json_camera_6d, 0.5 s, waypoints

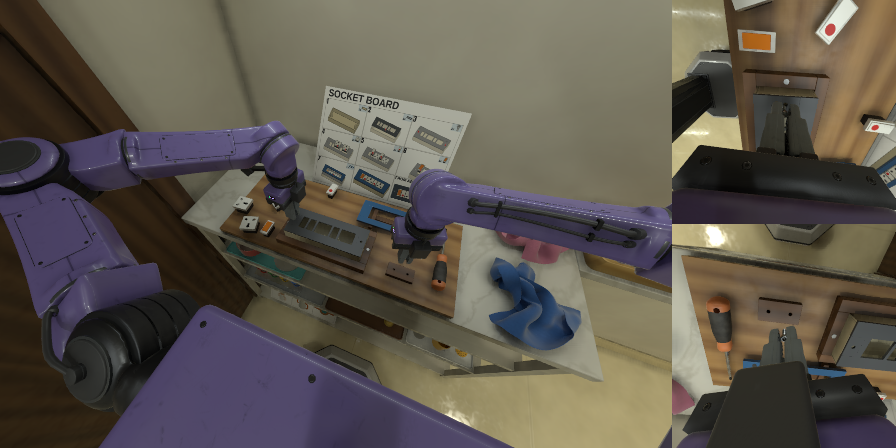R 163 76 531, 0 57 82, -100 -5 4, 8. L -118 -32 611, 0 57 82, 48 -72 50, 8. Base. Head 22 55. Camera 586, 0 -57 -82
{"right": {"position": [0.163, 0.076, 0.531], "rotation": [-0.059, 0.818, -0.572, -0.998, -0.047, 0.036], "gripper": 0.008}, "left": {"position": [-0.118, -0.032, 0.611], "rotation": [-0.878, -0.392, 0.276, 0.479, -0.723, 0.498], "gripper": 0.008}, "base": [0.000, 0.000, 0.000], "head": [0.383, 0.960]}

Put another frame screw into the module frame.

{"right": {"position": [0.085, 0.034, 0.558], "rotation": [0.856, 0.424, -0.294, -0.516, 0.702, -0.491], "gripper": 0.000}, "left": {"position": [-0.118, -0.032, 0.611], "rotation": [-0.878, -0.391, 0.277, 0.479, -0.723, 0.498], "gripper": 0.000}, "base": [0.000, 0.000, 0.000], "head": [0.383, 0.960]}
